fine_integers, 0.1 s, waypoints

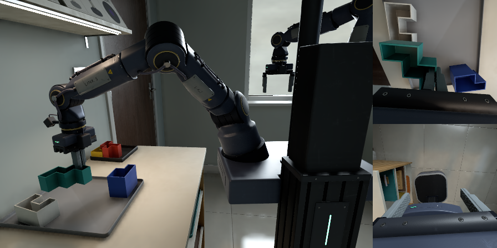R 367 -84 299, 0 0 -100, 0 -100 0, 110. L -79 676 134, 0 0 -100, 92 -38 0, 2. Base. Camera -675 338 431, 96 2 -27, 1 -100 -3
36664,-8373,29885,31400,2,-22,11000,-7948,67626,13427,-26130,-17437,-59,220,0,0,0

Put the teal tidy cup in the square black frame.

36739,-8450,29853,31410,3,-22,11000,227,68107,13392,-29151,-11702,12,30,-8,-12,3
